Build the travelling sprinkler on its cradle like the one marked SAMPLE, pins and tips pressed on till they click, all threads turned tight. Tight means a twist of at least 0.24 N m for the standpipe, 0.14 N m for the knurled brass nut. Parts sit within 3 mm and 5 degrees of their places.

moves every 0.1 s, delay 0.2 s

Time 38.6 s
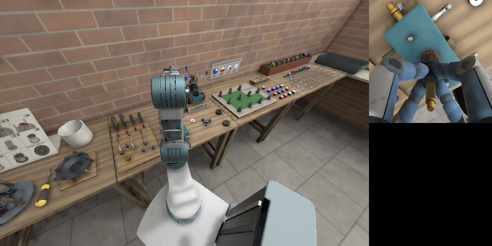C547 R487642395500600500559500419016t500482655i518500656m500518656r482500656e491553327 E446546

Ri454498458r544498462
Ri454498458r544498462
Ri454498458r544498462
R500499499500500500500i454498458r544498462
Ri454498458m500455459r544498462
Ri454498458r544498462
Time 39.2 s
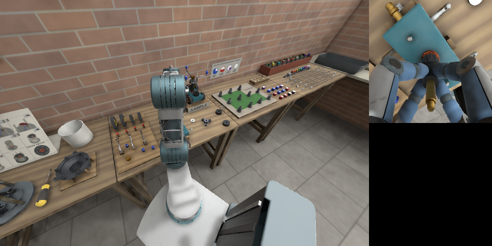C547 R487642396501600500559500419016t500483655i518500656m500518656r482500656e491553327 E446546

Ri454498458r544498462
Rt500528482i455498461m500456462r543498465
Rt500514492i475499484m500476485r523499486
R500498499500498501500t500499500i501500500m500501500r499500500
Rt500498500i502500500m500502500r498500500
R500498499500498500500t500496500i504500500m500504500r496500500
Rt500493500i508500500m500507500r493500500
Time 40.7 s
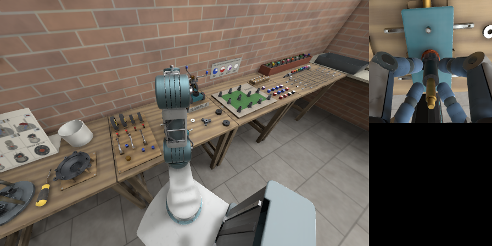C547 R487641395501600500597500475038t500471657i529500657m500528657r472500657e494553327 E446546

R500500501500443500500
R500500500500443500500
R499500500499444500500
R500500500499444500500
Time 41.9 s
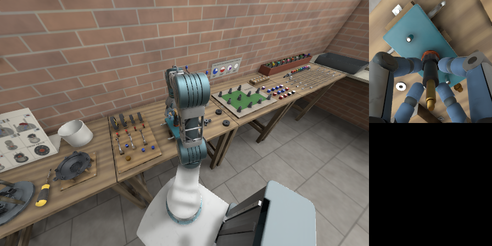C547 R487641396500600501436499577038t500471657i529500658m500528657r472500657e507553330 E446546

R500500499499443500500
R501500500500443500500
R500500500500444500500
R500500500500444500500
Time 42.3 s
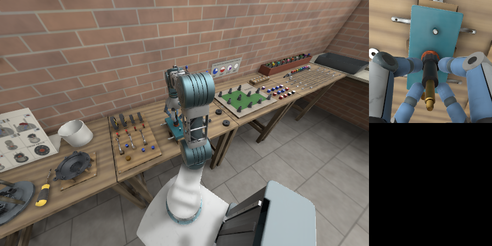C547 R487641396500600500400500504038t500471657i529500658m500528657r472500657e510554331 E446546

R500500500500443500500
R500500500500443500500
R500500500500444500500
R500500500501458500500
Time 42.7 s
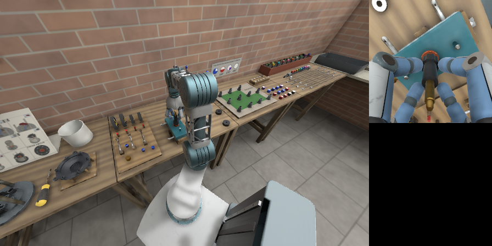C547 R487642396500600500430500428038t500471657i529500658m500528657r472500657e512554331 E446546

R500500500501480500500
hold
hold
Rt500501500i498500500
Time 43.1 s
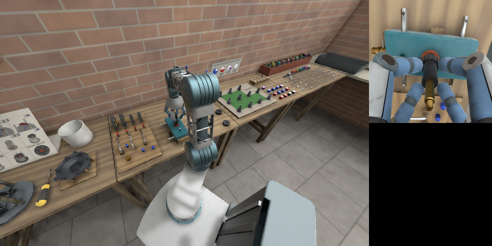C547 R487642396500600500482500402038t500471657i529500658m500528657r472500657e513555332 E446546

Rt500505500i494500500m500496501r504500501
hold
Rt500505500i494500500m500496500r504500500
R499499500500501500500t500505500i494500500m500495500r506500500
R499499500500502500500t500505500i494500500m500494500r506500500
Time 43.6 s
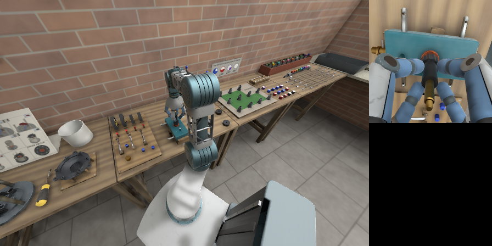C547 R487642396500600501482501402032t500475658i525500658m500526658r474500658e513555332 E446546

R500500500500507500500t500505500i494500500
R500500500500526500500t500501500i499500500m500495500r506500500
R500500500500546500500m500494500r501500500e500500500
R500501499500555500500t500505498i491500496m500493497r508500497
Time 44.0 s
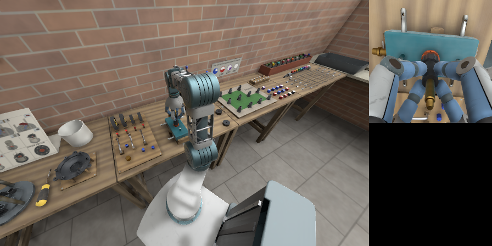C547 R487641396500600501478501403022t500480658i520500658m500520658r479500658e513555331 E446546

R501501500500556500500t500514493i479500489m500483490r518500490
R500501500500557500500t500520489i470500482m500473483r528500482
R500500500500557500500t500520489i469500481m500471482r530500481
R501499500500557501500i470500481m500472482
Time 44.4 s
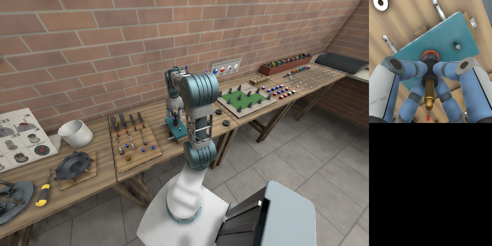C547 R487642396500600501418501443019t500480658i519500658m500518658r481500658e512554331 E446546

R500499500500557501500
R500499500500557500500
R501499499500557500500
R501499499500557500500
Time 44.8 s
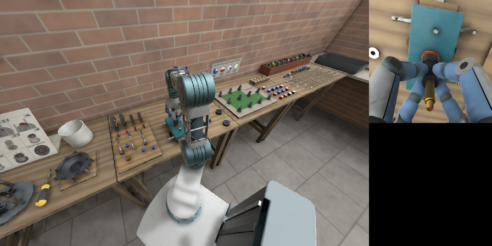C547 R487642396500600501403500523017t500481657i518500657m500518657r482500657e510554330 E446546

R501499499500556500500e495499499
R501499499500556500500
R501499499500557501500
R500499499500557501500
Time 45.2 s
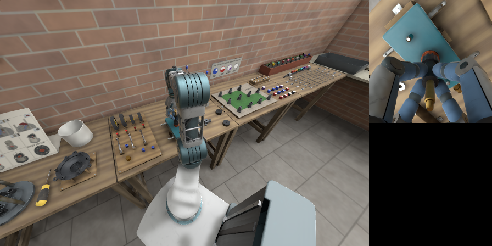C547 R487642396500600501452500588017t500481657i518500657m500518657r482500657e507553329 E446546

R500499499500557500500
R500499499500557500500
R500499499500557500500
R500499499500556500500
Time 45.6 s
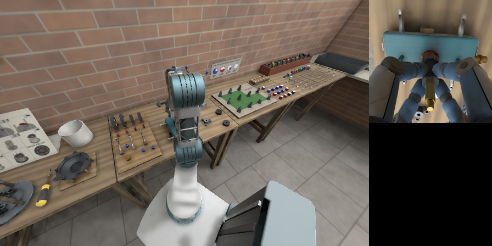C547 R487642396500600500533500594017t500481657i518500658m500518657r482500657e502553329 E446546

R500499499500556500500e493500498
R500499499500557500500
R500499499500557500500
R500499499500557500500
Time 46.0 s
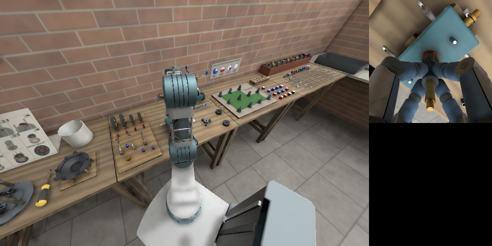C547 R487642396500600500592500539017t500481657i518500658m500518657r482500657e498553328 E446546

R500499499500556500500
R500499499500556500500
R500499499500553500500
R500499499500534500500
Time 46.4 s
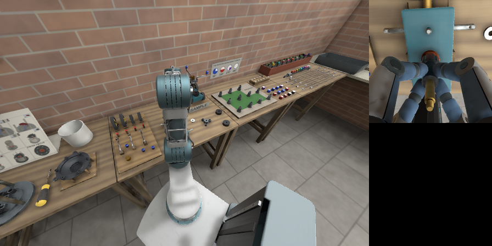C547 R487642396500600500590500457017t500481657i518500658m500518657r482500657e494553328 E446546

hold
R500499499500502499500
hold
hold
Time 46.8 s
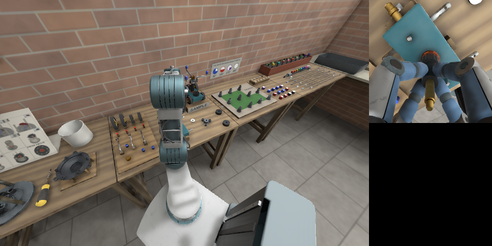C547 R487642396500600500558500418017t500481657i518500657m500518657r482500657e490553327 E446546

R500499499500499500500t500514493i477499487m500478487r523499487
Rt500505498i492500496m500492496r508500496
Rt500499500i501500500m500501500r499500500
R500499500500495500500t500497500i503500500m500503500r497500500
R500499500500475500500t500495500i505500500m500505500r495500500e509500501
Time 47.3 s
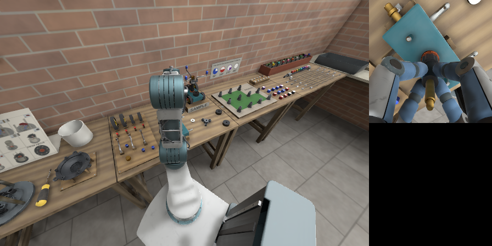C547 R487642396500600500557500418019t500481657i519500658m500518657r481500658e490553327 E446546

R500500500500454500500t500494499i507500499m500507499r494500499
R500500500500445500500t500496500m500506500r495500500
R499500500500443500500i503500500m500503500
R499500500500443500500r499500500
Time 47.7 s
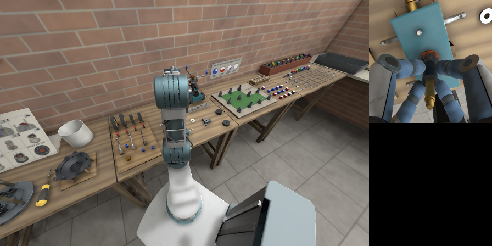C547 R487642396500600500587500451030t500475657i525500658m500524657r476500657e493553327 E446546

R501500500500443500500
R500500500500443500500
R500499500500443500500e513500503
R500499500500444500500
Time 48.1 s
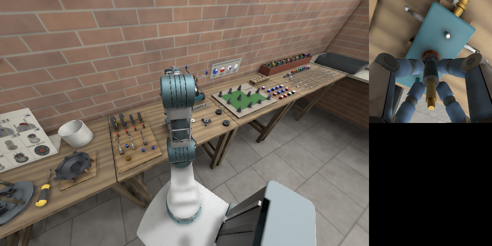C547 R487642396500600501594500533033t500474657i527500658m500526657r474500657e497553328 E446546

R501500500500444500500
R500500500500443499500
R500500500499443499500
R500500500499444500500
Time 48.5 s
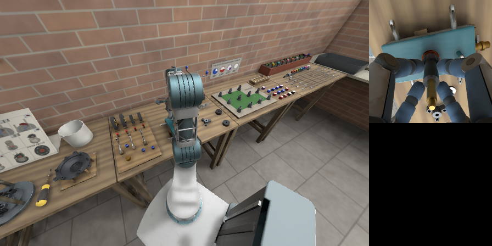C547 R487642396500600501539499592033t500474657i526500658m500526657r474500657e502553328 E446546

R500500500500444500500
R500500500500443500500e512501502
R500500500500443500500
R500500500500443500500
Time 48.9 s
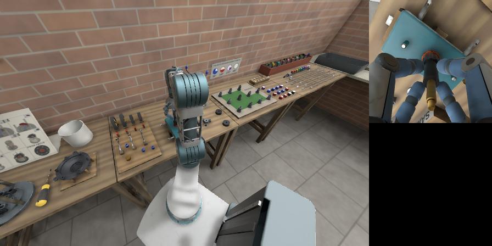C547 R487642396500600501457500590033t500474657i526500658m500526657r474500657e505553329 E446546

R499500500500443500500
R500500500500444499500
R501500500500444499500
R500500500500443500500
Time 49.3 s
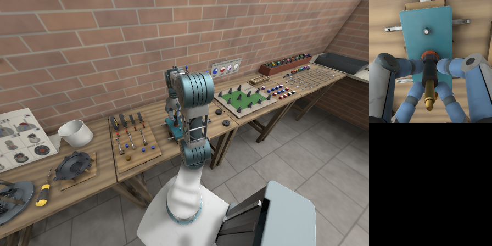C547 R487642396500600500404500528033t500474657i526500658m500526657r474500657e509554330 E446546

R499500500500443500500
R500500500500443500500
R500500500500443500500
R500500500500444500500
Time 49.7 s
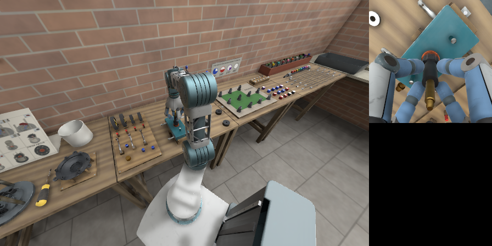C547 R487642396500600500415500448033t500474657i526500658m500526657r474500657e511554331 E446546

R500500500500448499500
R500500499500466500500
R500499500500487500500
R500499500
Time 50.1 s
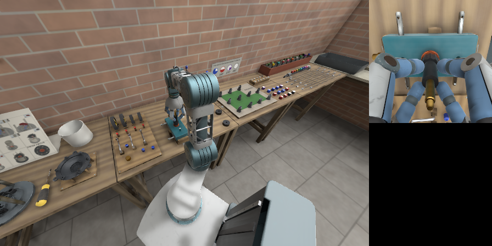C547 R487642396500600500476500403033t500474657i526500658m500526657r474500657e513555332 E446546

hold
Rt500504500i494500500m500495500r505500500
hold
R500500500500501500500t500505500i494500500
